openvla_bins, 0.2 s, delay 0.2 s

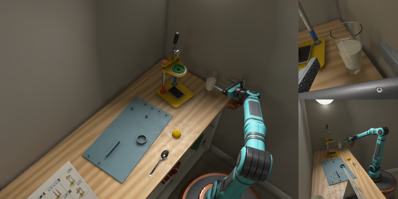R 471 -101 1621, -52 -44 73, 83 -46 32, 106. Base. Camera 1347, 0 -64 -77

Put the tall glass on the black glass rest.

127 128 128 128 127 129 245 128 128 128
